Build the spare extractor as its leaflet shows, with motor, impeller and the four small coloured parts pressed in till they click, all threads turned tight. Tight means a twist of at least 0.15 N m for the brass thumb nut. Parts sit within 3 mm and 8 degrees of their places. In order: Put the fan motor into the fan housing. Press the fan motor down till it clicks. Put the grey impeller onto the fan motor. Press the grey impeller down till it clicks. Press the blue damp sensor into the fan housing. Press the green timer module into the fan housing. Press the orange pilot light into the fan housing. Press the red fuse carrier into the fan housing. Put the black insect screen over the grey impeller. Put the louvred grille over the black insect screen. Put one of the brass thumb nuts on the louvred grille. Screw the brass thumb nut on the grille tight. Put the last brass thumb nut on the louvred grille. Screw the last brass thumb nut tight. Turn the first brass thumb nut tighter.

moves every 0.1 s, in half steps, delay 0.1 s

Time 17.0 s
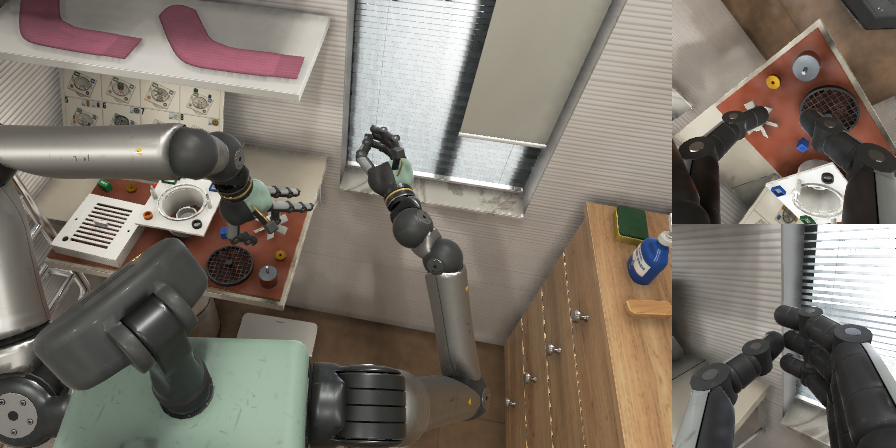C551 R526679457472491595596492528000t500492645i523502646m500506648r477502646e570743344 L470692403518597513422522442025t500522645i523399630m500480646r477399630e384618377

L499538496t500495499i500499499m500507498
L499556496500498500500t500499500m500501500
L500564497t500499500m500501500
Rt500502499 L500554497t500492498i500501500m500511497r500500499
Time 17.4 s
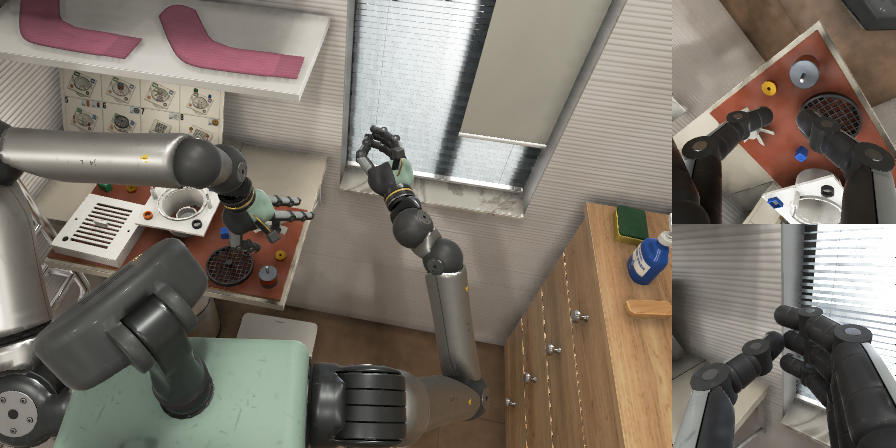C551 R526679457472491595596492528000t500492645i523502646m500506648r477502646e570743344 L471700403518598513422522441018t500519644i523399631m500484645r477399631e384622381

L499540498502498499500t500500501i500498498m500500501r500498498
L497522497t500496499i500498498m500505499r500498498
Lt500503501m500494502r500496496
Li500496496m500496501
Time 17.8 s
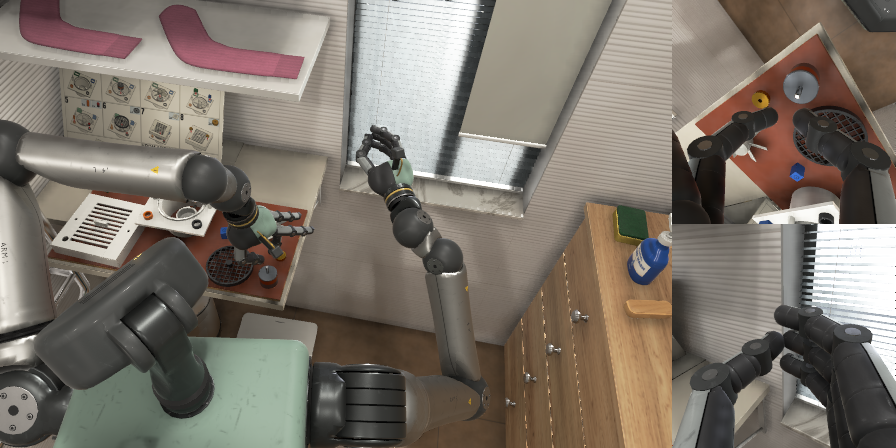C551 R526679457472491595596492528000t500492645i523502646m500506648r477502646e570743344 L471709403518597514423523440012t500517644i523401633m500487646r477401632e385626385

Lr500497498
hold
Lr500496496
L497498500r500498498
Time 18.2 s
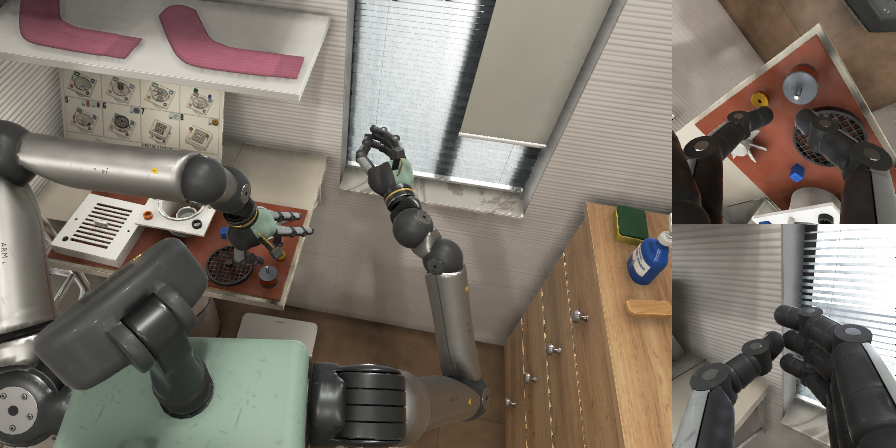C551 R526679457472491595596492528000t500492645i523502646m500506648r477502646e570743344 L471709402518597514423523440017t500518645i523401632m500483646r477400631e385626385

hold
hold
hold
L497520493e501506504
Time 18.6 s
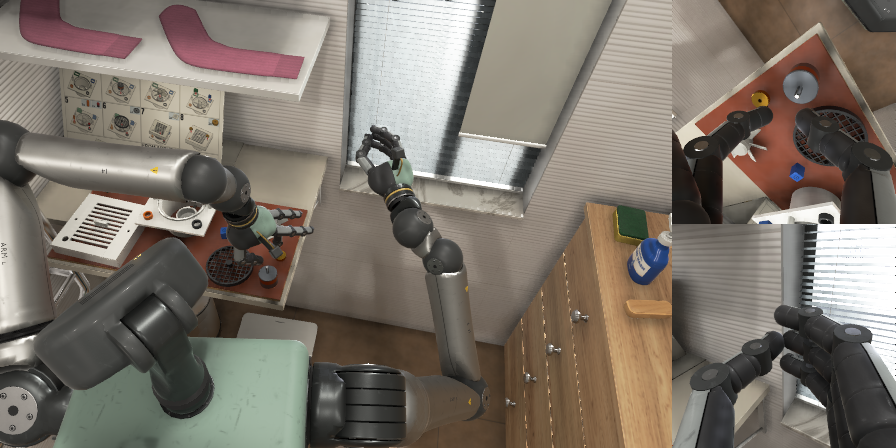C551 R526679457472491595596492528000t500492645i523502646m500506648r477502646e570743344 L471709403518597514423523440018t500519645i523401633m500483646r477398629e385626385

L496542488e502514512
L497548493e504520517
L497540497
L497524497
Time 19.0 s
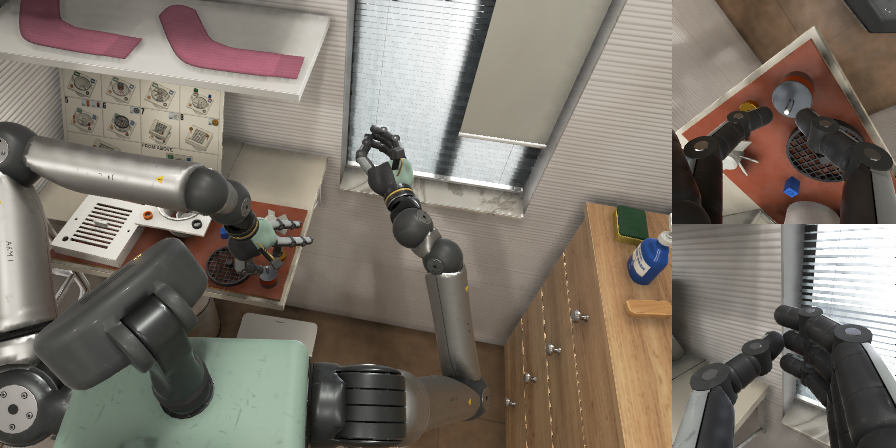C551 R526679457472491595596492528000t500492645i523502646m500506648r477502646e570743344 L470718401518597514423523440018t500519645i523401633m500483646r477398629e385629387

hold
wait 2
Lt500499500m500501500
Lt500495500m500505500
hold
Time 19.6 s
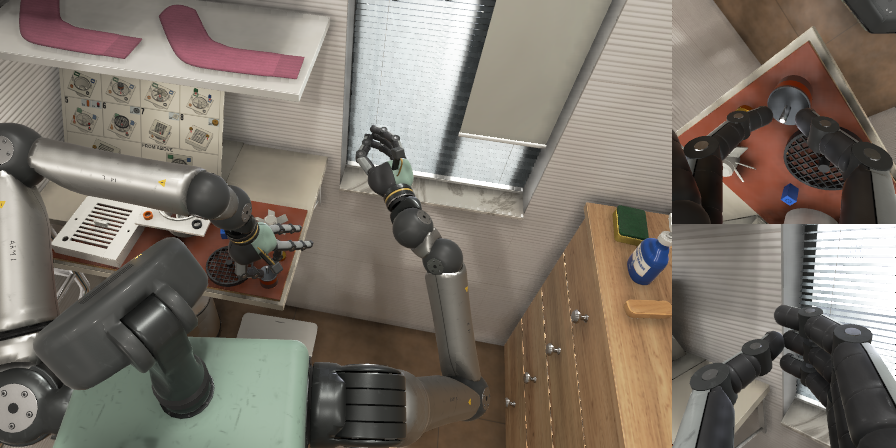C551 R526679457472491595596492528000t500492645i523502646m500506648r477502646e570743344 L470720401518597514423523440017t500518645i523401633m500484646r477398629e385630388

Lt500495500m500505500
Lt500495500m500505500
Lt500495500m500505500
Lt500495500m500505500
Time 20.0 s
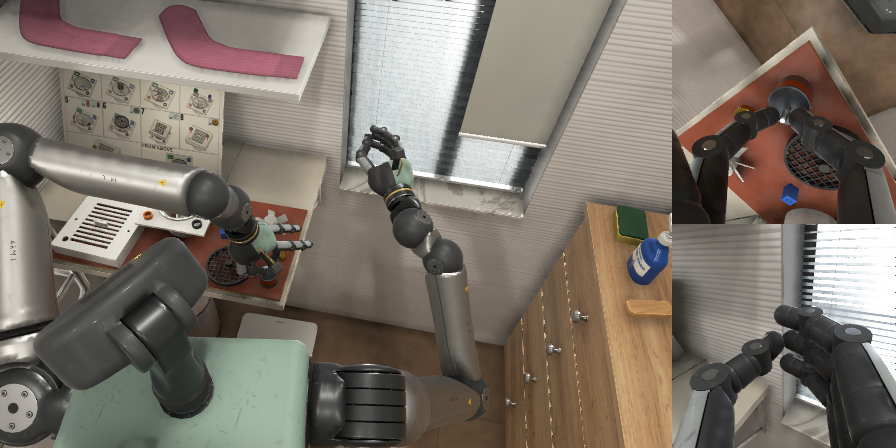C551 R526679457472491595596492528000t500492645i523502646m500506648r477502646e570743344 L470720401518597514423523440006t500513645i523401633m500489647r477398629e385630388

Lt500495500m500501500
Lt500498499i500497497m500505498
Lt500495497i500499499m500510495r500505504
Lt500493496i500503502m500515493r500506505
Li500505504r500506505
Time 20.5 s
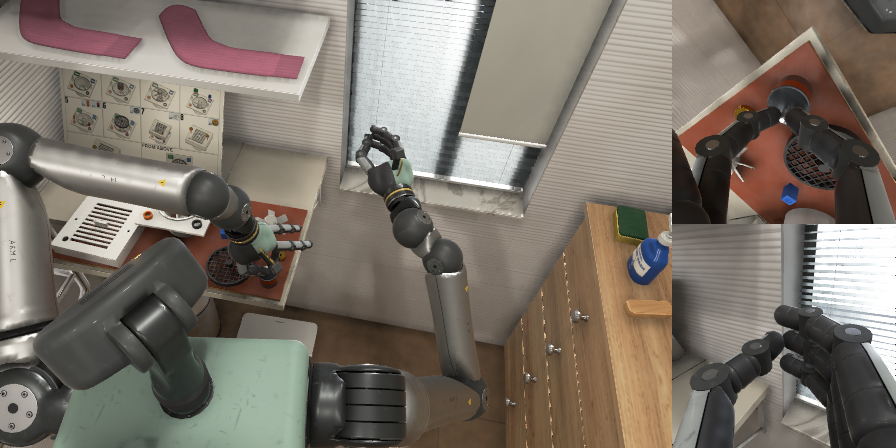C551 R526679457472491595596492528000t500492645i523502646m500506648r477502646e570743344 L470720401518597514423523440003t500511645i523402633m500491647r477398630e385630388

Lt500492496i500505504r500506505
Lt500492497i500503502r500506505
Li500502501r500507505
L499496498i500502501r500507504
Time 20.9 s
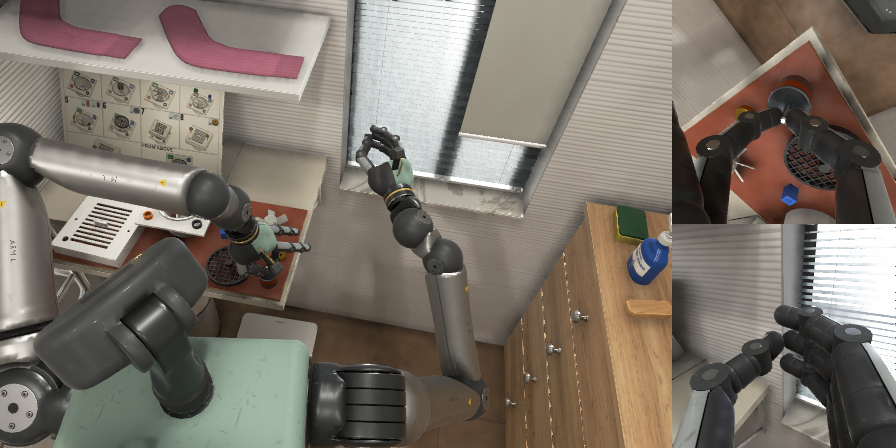C551 R526679457472491595596492528000t500492645i523502646m500506648r477502646e570743344 L470720401518597514423523440001t500510644i523409639m500492646r477406636e385630388

L496484501i500503502r500506504
L487472506500496500500i500505503r500507504
L466464522498490501500r500507504
L446458538498486501500r500505502
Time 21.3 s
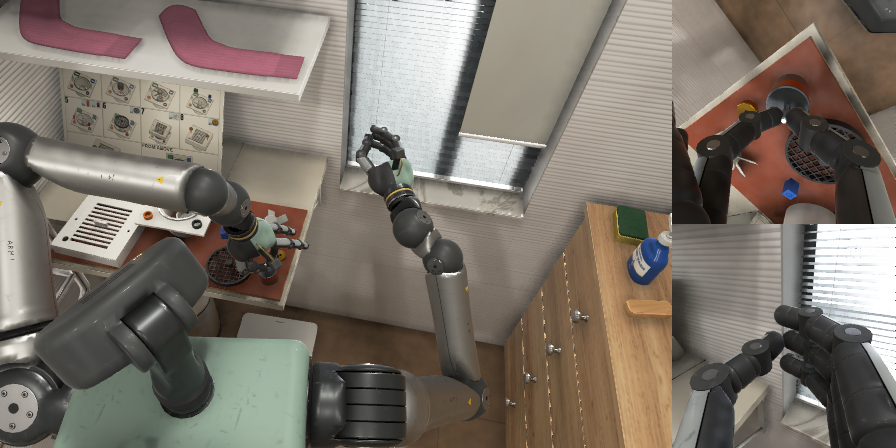C551 R526679457472491595596492528000t500492645i523502646m500506648r477502646e570743344 L468716403517597514424522438001t500511645i523413641m500492646r477414642e382629386

L432458547497482500500i500502501m500512495r500503502
L426458552500476500500i500502501r500503501e451490475
L424458556500472500500e460488473
L426456555498470501500i500502501e469480468
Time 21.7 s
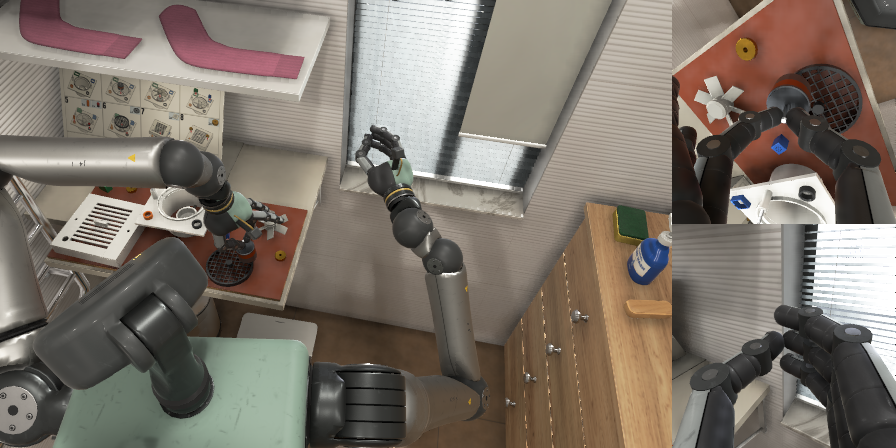C551 R526679457472491595596492528000t500492645i523502646m500506648r477502646e570743344 L456708413515598515433522429001t500511645i523416643m500492646r477418644e374628382

R500498497 L426456555500470503500i500502501r500502501e480474465
L427458553501472502500e487470464
L434462548501474502500e492474468
L443468541503476500500e496484480
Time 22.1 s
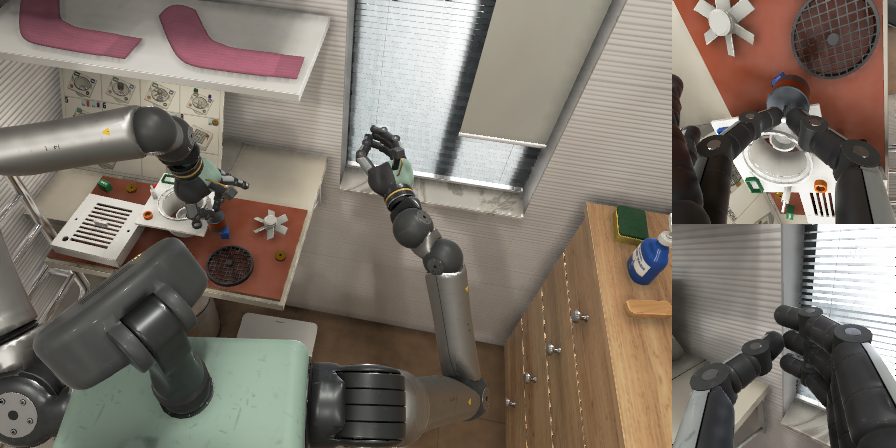C551 R526679457472491595596492528000t500492645i523502646m500506648r477502646e570743344 L440699426511598517450520416001t500511645i523418643m500492646r477422645e368622375

L454476535502480499500i500502501e495494491
L458482531500484500500
L460492527501488502500
Rt500503499 L465500523501488502500
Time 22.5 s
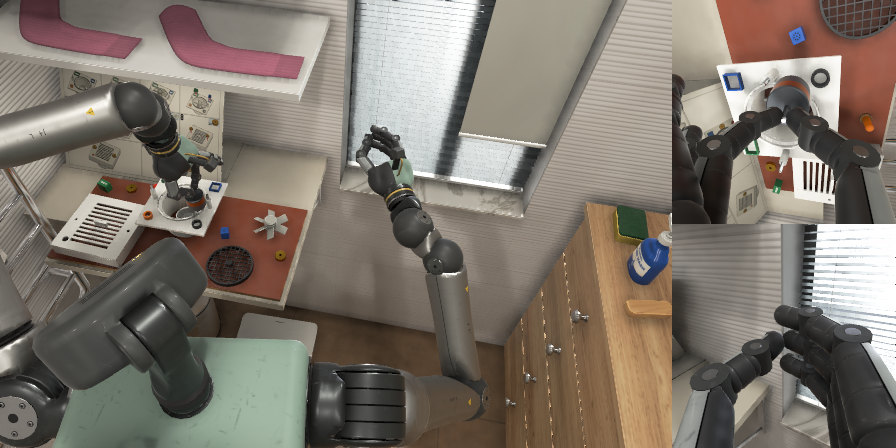C551 R526679457472491595596492528000t500492645i523502646m500506648r477502646e570743344 L429694435508598519464521409001t500511645i523419644m500492646r477422645e366620372

L468508521501488502500
L472516520503490500500
L477524516502490499500
L480532511500490500500
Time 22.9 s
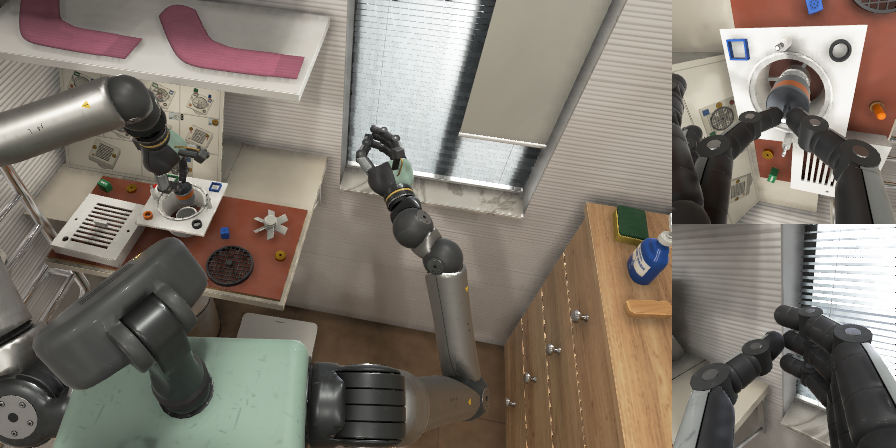C551 R526679457472491595596492528000t500492645i523502646m500506648r477502646e570743344 L423696440506598521471521407001t500511645i523419644m500492646r477422645e364622373

L486542508501490502500
L489548506503490500500e493520513
L494550502502492499500e493520513
L496542498502494499500
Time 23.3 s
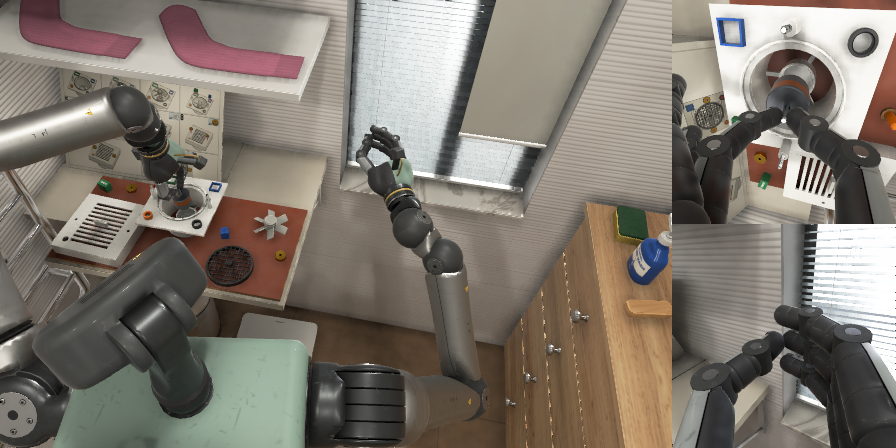C551 R526679457472491595596492528000t500492645i523502646m500506648r477502646e571743344 L419706443504598521479522405001t500511645i523419644m500492646r477422645e362626375

L499526498
hold
L500498497500500500500
hold
